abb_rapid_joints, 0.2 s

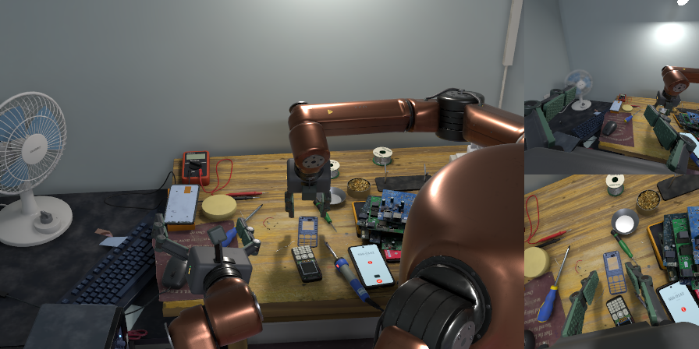R joints 67 44 -56 90 -130 100 101, 638 -196 74, 27 -30 -91, -75 -66 0, 62. L joints 2 45 20 133 -107 43 -26, 532 236 347, 84 -53 -7, -53 -81 -27, 138. Torso joints 340. Camera -336 994 1230, 56 -60 -57, -74 -67 -2
T_ROB_R: MoveAbsJ [67.1,43.7,-55.8,90.1,-129.8,100.1,100.7], vmax, fine, tool0;
T_ROB_R: g_MoveTo 61.6;
T_ROB_L: MoveAbsJ [2.2,44.5,19.8,133.2,-107.3,43.0,-25.7], vmax, fine, tool0;
T_ROB_L: g_MoveTo 138.0;
Set_torso [340.4];

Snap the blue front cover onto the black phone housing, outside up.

T_ROB_R: MoveAbsJ [66.4,44.2,-55.7,87.2,-130.7,98.9,100.9], vmax, fine, tool0;
